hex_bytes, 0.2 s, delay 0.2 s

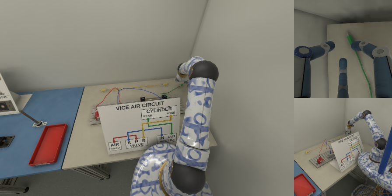R 291 645 739, 26 81 53, -35 59 -73, 37, tips 0 -27 147, 23 14 146, -23 14 146. Base. Head -8 50. Camera 735, 0 77 64, 100 0 0

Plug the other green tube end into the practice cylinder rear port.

7EE81E89785D8CE8EEBD8800800800800800800800800800800800800800800
